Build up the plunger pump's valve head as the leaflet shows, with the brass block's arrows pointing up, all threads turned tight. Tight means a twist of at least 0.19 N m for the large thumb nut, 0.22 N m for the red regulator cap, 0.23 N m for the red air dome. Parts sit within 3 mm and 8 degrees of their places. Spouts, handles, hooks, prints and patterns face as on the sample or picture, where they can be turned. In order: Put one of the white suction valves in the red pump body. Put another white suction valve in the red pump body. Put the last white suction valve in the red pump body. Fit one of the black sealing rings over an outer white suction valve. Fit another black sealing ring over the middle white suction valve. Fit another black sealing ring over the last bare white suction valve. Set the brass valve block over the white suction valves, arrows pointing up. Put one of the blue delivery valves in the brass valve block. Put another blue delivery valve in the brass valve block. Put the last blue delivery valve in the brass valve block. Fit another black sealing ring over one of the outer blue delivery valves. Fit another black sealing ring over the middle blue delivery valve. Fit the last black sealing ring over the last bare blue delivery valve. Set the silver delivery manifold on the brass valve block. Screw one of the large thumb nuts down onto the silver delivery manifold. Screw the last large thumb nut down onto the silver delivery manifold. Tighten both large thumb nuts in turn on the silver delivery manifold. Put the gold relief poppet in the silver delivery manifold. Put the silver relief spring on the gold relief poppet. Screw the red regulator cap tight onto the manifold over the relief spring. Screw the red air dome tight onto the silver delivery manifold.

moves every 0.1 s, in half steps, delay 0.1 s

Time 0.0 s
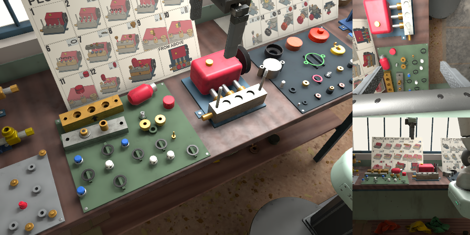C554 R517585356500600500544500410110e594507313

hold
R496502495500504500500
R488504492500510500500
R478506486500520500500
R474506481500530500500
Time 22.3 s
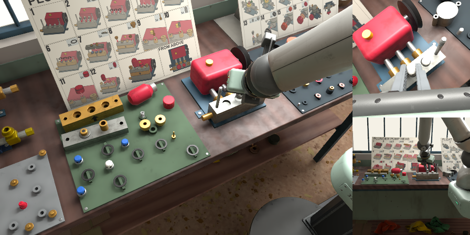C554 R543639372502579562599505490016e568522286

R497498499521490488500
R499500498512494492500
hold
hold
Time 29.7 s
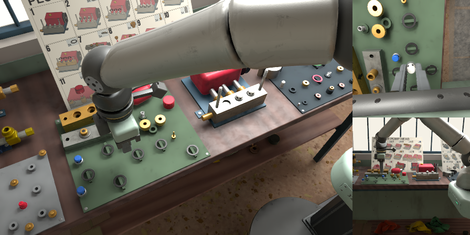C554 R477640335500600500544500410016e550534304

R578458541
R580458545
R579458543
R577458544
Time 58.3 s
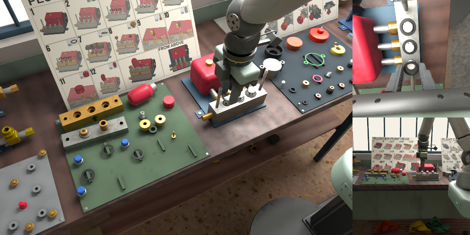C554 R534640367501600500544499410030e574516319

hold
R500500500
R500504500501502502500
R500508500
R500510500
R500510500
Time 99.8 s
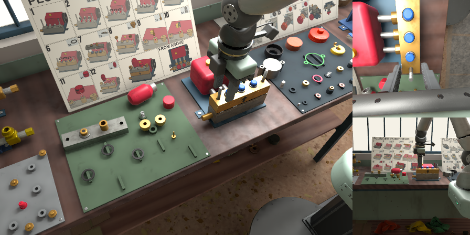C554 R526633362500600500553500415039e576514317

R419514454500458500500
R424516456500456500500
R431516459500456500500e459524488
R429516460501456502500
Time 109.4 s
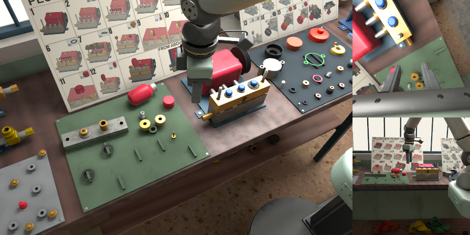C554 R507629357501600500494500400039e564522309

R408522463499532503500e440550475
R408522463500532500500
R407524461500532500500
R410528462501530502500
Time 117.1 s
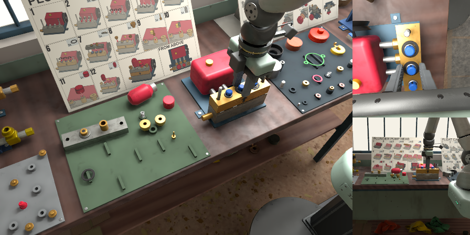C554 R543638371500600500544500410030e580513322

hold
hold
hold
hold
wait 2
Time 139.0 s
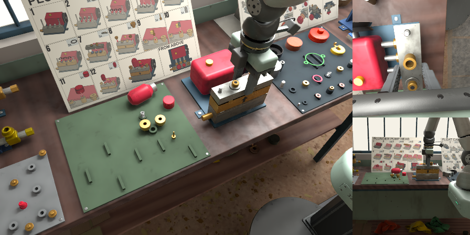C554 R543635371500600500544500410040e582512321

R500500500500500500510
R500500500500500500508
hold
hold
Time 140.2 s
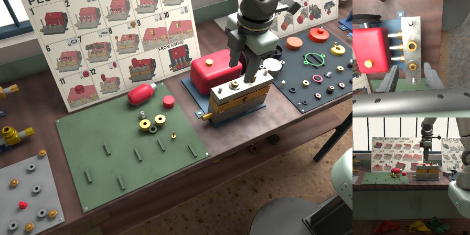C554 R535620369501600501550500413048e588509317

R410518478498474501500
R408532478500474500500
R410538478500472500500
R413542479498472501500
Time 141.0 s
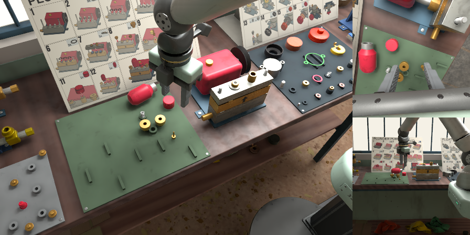C554 R499636360501600500579499438048e562524319

R463542491499490503500
R480532496500494500500e475522498
R493520499e485514496
hold
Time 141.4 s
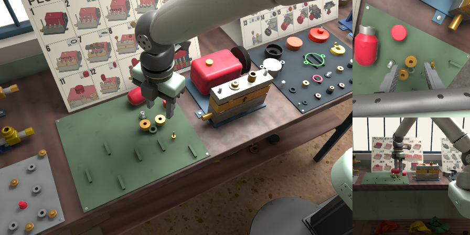C554 R491644358501600500583499444048e553532320

R500502500
hold
hold
R500514500501498502488
R500528500
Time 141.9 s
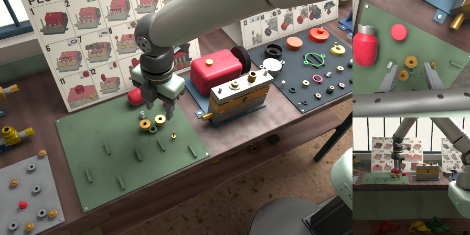C554 R491645358500600500583500444048e552532320

R500536500500500500500
R501536502
R501528502
R500518500
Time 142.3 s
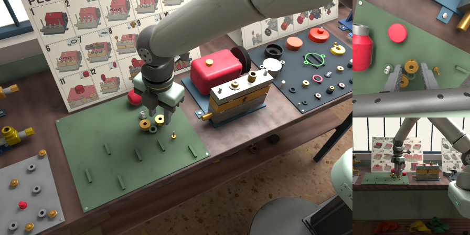C554 R491653358500600500583500444036e549536321

R499508498
hold
hold
R500500500500500500482
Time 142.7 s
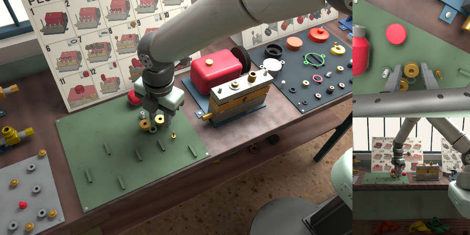C554 R491654358500600500583500444036e549536322

hold
hold
hold
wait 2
R500488500
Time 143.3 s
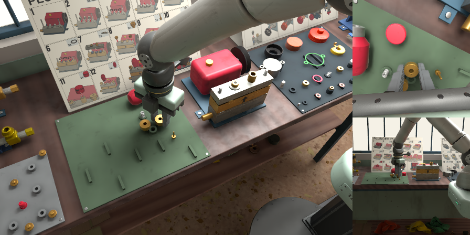C554 R491654358500600500583500444026e549536322

R503474501500498500500
R513460500500488500500
R525456502500474500500
R531458505500464500500
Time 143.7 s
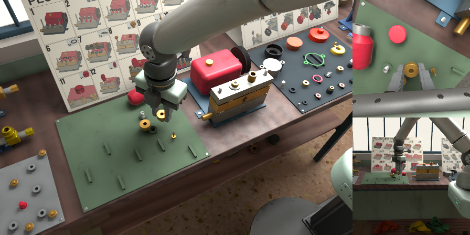C554 R494647358499600500588500453026e554531322

R534462506500458500500
R533466505499456498500
R530468504499456498500
R528472504500456500500
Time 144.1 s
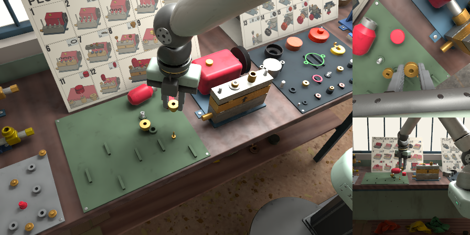C554 R501639360500600500599500485026e563524324

R528472504500458500500
R528472503500458500500
R528474504500456500500e531480501
R528474504500456500500
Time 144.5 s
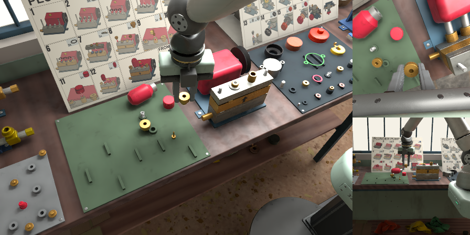C554 R507634360500600500599500515026e569520326

R528474504500456500500
R528474504500456500500
R530474504499456498500
R530474504499456498500
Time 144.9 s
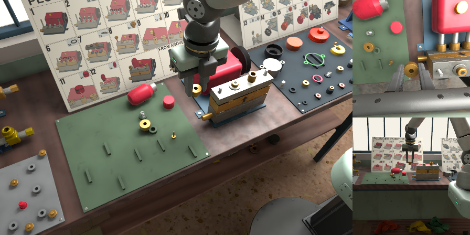C554 R514627361500600500586500551026e578515326

R531474505500456500500
R536474506500458500500
R537474505500460500500
R533484505500468500500e539486508
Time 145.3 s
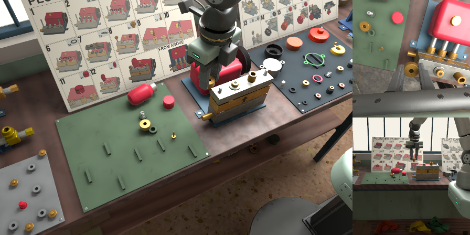C554 R522621363500600500565500576026e587511326

R528492503500476500500e539492528
R524498504500482500500e536496536
R517506503500488500500e522498529
R507512501500494500500e509502520
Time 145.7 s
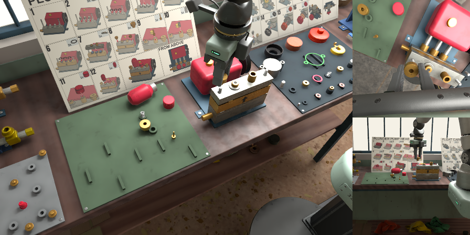C554 R527621363500600500553500585026e594509332

R502508499
hold
R500500500500500500500
hold
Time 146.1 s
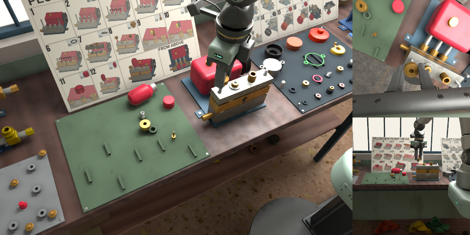C554 R528622363500600500552500586026e594510333

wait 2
R500502500
R500504500
R500506500
R500508500
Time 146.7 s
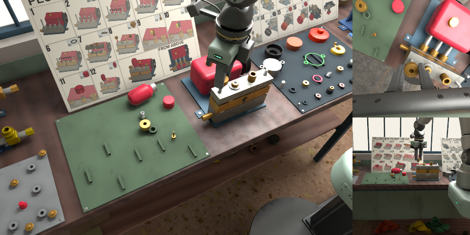C554 R528623363500600500552500585026e594510334

R500510500
R500510500
R500510500
R500510500
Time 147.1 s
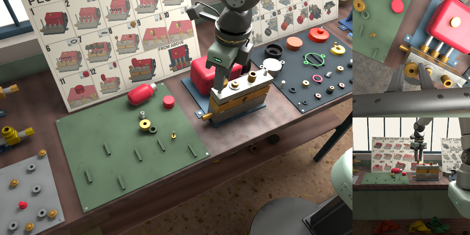C554 R527625363500600500552500585026e593511335

R500508500
R500508500
R500508500
R500510500
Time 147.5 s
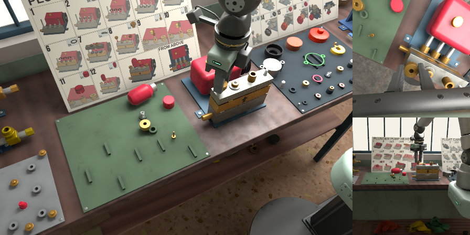C554 R528627363500600500552500585026e592511335

R500506500
hold
hold
R500506500500528500500
R500504500500558500500
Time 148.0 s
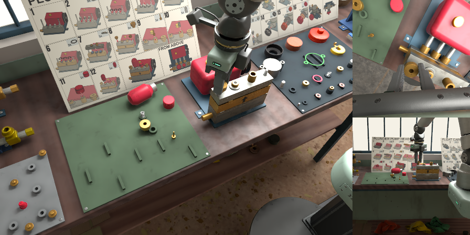C554 R528627363500600500555500584026e591511335

R500502500500582500500
R500502500500598500500
R500502500500604500500
R500502500500604500500
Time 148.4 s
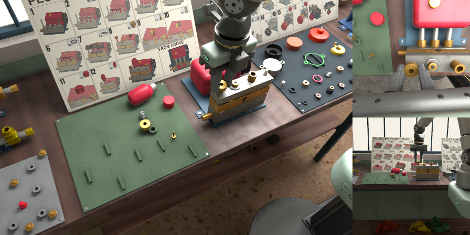C554 R528627363500600500594500533026e590511332

R500502500500604500500
R500502500500604500500
R500502500500604500500
R500502500500604500500
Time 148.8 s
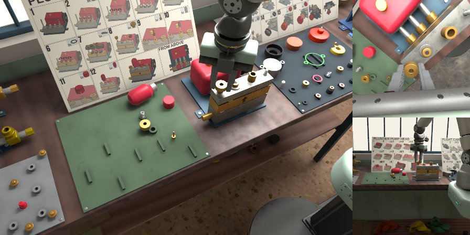C554 R528627363500600500590500456026e588511329

R500502500500604500500
R500502500500604500500
R500502500500604500500
R500502500500604500500
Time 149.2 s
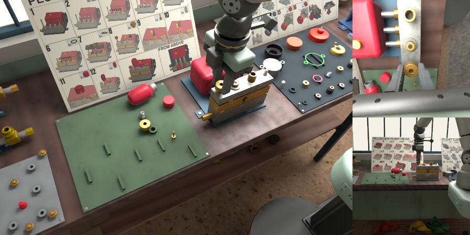C554 R528627363500600500531500405026e586511326

R500502500500604500500
R500502500500604500500
R500502500500602500500
R500502500500602500500
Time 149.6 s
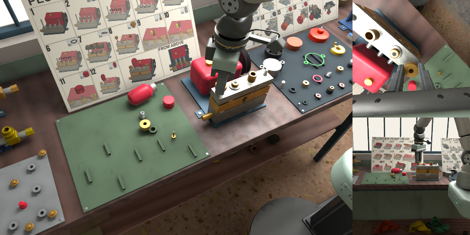C554 R528627363500600500453500412026e584511323

R500502500500604500500
R500502500500604500500
R500502500500604500500
R500502500500604500500
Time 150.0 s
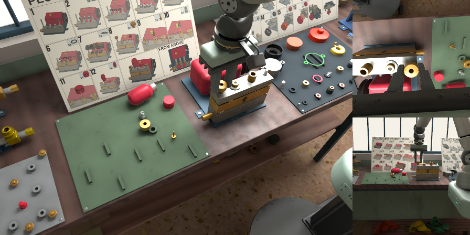C554 R528627363500600500407500462026e583511320

R500502500500604500500
R500502500500604500500
R500502500500602500500
R500502500500602500500
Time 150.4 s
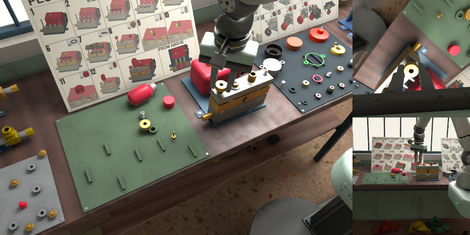C554 R528628363500600500413500549026e579513315

R500502500500604500500
R500502500500604500500e488506484
R500502500500604500500
R500502500500600500500
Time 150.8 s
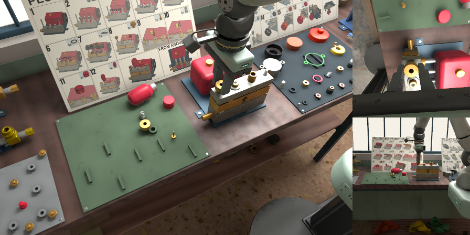C554 R528628363500600500475500597026e576514310

R500502500500582500500
R500502500500562500500
R500502500500534500500
hold
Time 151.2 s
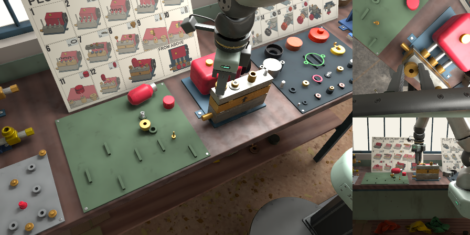C554 R528628363500600500528500596026e574515307

hold
R500502500500470500510
R500502500500440500508
R500500500500418500500
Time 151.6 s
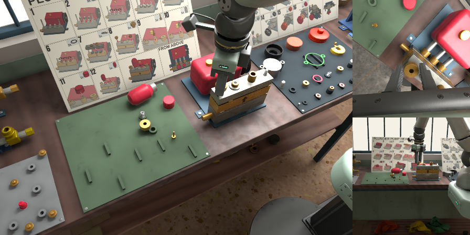C554 R528628363500600500517500599036e575515308

R500498500500402500500
R500500500500398500500
R500500500500398500500
R500500500500398500500
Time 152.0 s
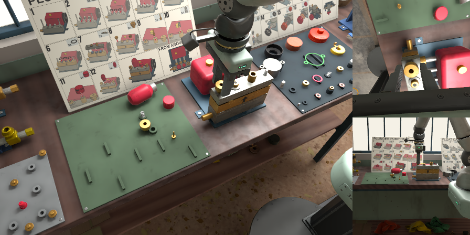C554 R528628363500600500446500584034e578513314

R500500500500396500500
R500500500500396500500
R500500500500398500500
R500500500500398500500
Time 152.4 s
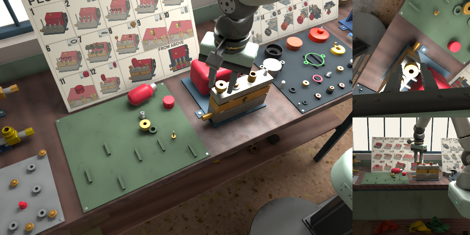C554 R528628363500600500405500530034e581512317

R500500500500396500500
R500500500499396498500
R500500500499398498500
R500500500500398500500
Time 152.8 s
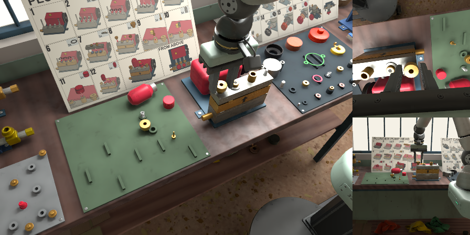C554 R528628363500600500417500444034e583511322

R500500500500396500500
R500500500500396500500
R500500500500398500500
R500500500500398500500
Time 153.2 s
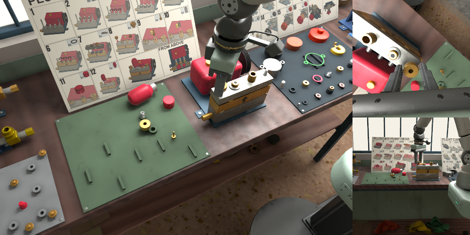C554 R528628363500600500482500402034e585511325

R500500500500396500500
R500500500500396500500
R500500500500398500500
R500500500500398500500
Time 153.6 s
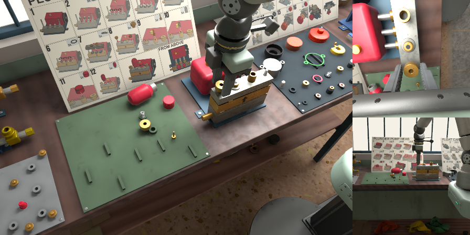C554 R528628363500600500558500419034e587511328

R500500500500396500500
R500500500500396500500
R500500500500398500500
R500500500500398500500
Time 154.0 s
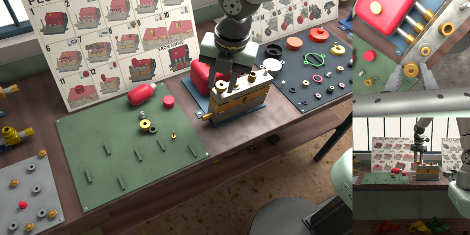C554 R528628363500600500597500475034e588511330

R501500502500398500500
R500500500500396500500
R500500500500400500500
R500500500500418500500
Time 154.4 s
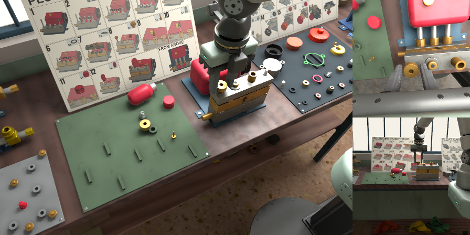C554 R528628363500600500580500560034e591511334

R500500500500438500500
R500500500500466500500
hold
hold
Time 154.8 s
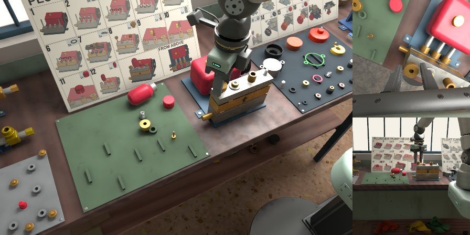C554 R528628363500600500551500586034e591511335

R500500500500530500484
R500500500500560500500
R500500500500582500500
R500500500500596500500
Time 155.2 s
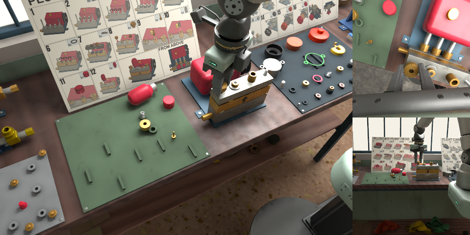C554 R528628363500600500575500566027e590511333

R500500500500602500500
R500500500500604500500
R500500500500602500500
R500500500500602500500
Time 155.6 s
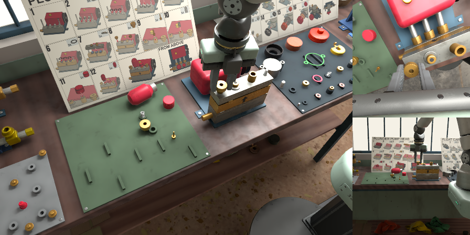C554 R528628363500600500600500503027e589511331

R500500500500604500500
R500500500500604500500
R500500500500604500500
R500500500500602500500
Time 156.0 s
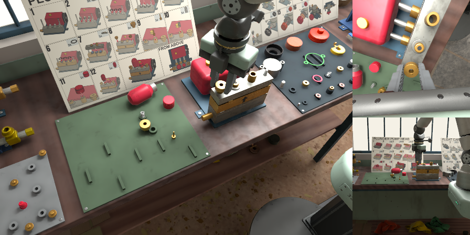C554 R528628363500600500565500424027e586511327

R500500500500602500500e497500493
R500500500500604500500
R500500500500604500500
R500500500500602500500
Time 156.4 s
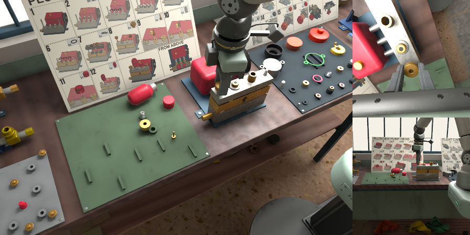C554 R528628363500600500491500400027e585511325

R500500500500604500500
R500500500500604500500
R500500500500602500500
R500500500500602500500
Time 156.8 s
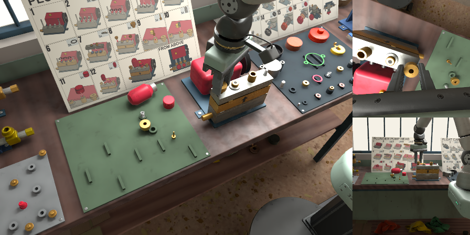C554 R528628363500600500422500437027e583511321

R500500500500604500500
R500500500500604500500
R500500500500602500500
R500500500500602500500
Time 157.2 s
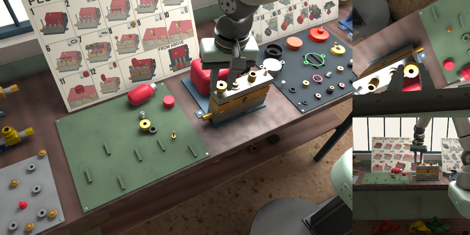C554 R528628363500600500401500512027e581512317

R500500500500604500500
R500500500500604500500
R500500500500602500500
R500500500500602500500
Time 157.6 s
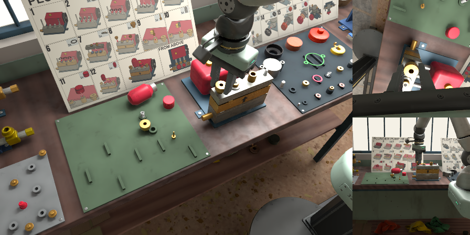C554 R528628363500600500432500573027e578513314

R500500500500604500500
R500500500500600500500
R500500500500582500500
R500500500500562500500
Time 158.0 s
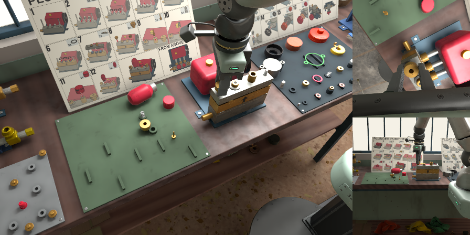C554 R528628363500600500511500599027e574515307

R500500500500534500500
hold
hold
R500500500500470500510
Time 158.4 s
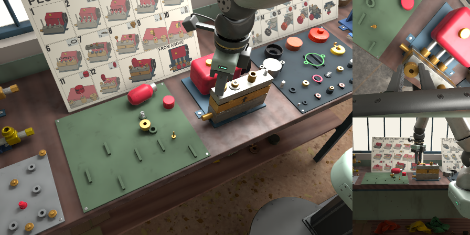C554 R528628363500600500532500595027e573516306

R500500500500440500507
R500500500500418500500
R500500500500402500500
R500500500500398500500
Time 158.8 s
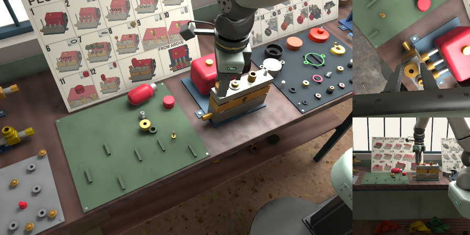C554 R528628363500600500483500599034e576514311

R500500500500396500500
R502500499500396500500
R500500500500396500500
R500498500500396500500
